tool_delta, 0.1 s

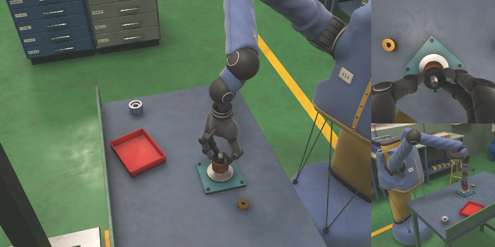R 73 926 894, 0 100 1, -77 -1 64, 35, tips 0 -28 176, 15 29 178, -15 29 178. Base. Camera 1886, -3 66 75, 100 5 0

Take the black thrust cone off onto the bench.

R500500487500500500485t500528488i500476492m500476492
